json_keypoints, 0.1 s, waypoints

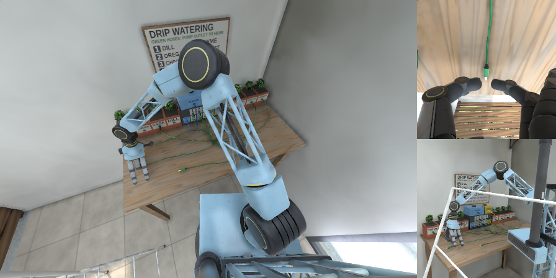R 397 605 852, -14 15 -98, -91 -40 7, 17, tips 0 -21 158, 30 125 157, 0 19 160, -30 124 157. Base. Head -2 54. Camera 13 202 1605, 59 -2 -81, -3 -100 0
{"arm": {"points": [414.0, 587.5, 970.0, 414.4, 612.7, 851.2, 380.5, 597.9, 853.8], "thumb": [0.0, -21.4, 157.9], "index": [30.3, 124.6, 157.1], "middle": [0.0, 19.0, 160.3], "ring": [-30.3, 124.4, 157.3]}, "base": [0.0, 0.0, 0.000], "head": [-0.028, 0.938]}

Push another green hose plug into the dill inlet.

{"arm": {"points": [414.1, 584.4, 965.6, 414.5, 609.9, 846.9, 380.6, 595.2, 849.4], "thumb": [0.0, -21.8, 157.8], "index": [30.3, 124.6, 157.3], "middle": [0.0, 19.4, 160.1], "ring": [-30.3, 124.8, 157.1]}, "base": [-0.2, 0.0, 0.001]}
